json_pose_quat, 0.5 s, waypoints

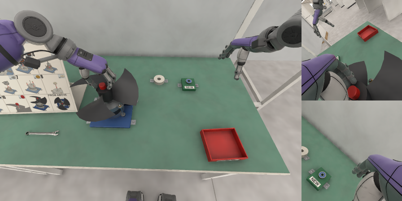R 528 -265 209, 0 0 -100, 97 23 0, 96, tips 15 -12 123, 21 106 124, 4 106 125, -13 107 122. L 415 207 184, 0 0 -100, -14 99 0, 35, tips 15 -22 124, 24 -71 125, 6 -71 125, -10 -40 66. Base. Head 4 55. Camera 115 5 536, 57 4 -82, 8 -100 0
{"right": {"position": [0.528, -0.265, 0.209], "rotation": [0.000, -0.622, -0.783, -0.001], "gripper": 0.096, "thumb": [0.015, -0.012, 0.123], "index": [0.021, 0.106, 0.124], "middle": [0.004, 0.106, 0.125], "ring": [-0.013, 0.107, 0.122]}, "left": {"position": [0.415, 0.207, 0.184], "rotation": [0.002, -0.069, 0.998, 0.000], "gripper": 0.035, "thumb": [0.015, -0.022, 0.124], "index": [0.024, -0.071, 0.125], "middle": [0.006, -0.071, 0.125], "ring": [-0.010, -0.040, 0.066]}, "base": [0.000, 0.000, 0.000], "head": [0.075, 0.962]}

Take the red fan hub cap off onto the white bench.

{"left": {"position": [0.416, 0.208, 0.186], "ring": [-0.010, -0.041, 0.067]}}
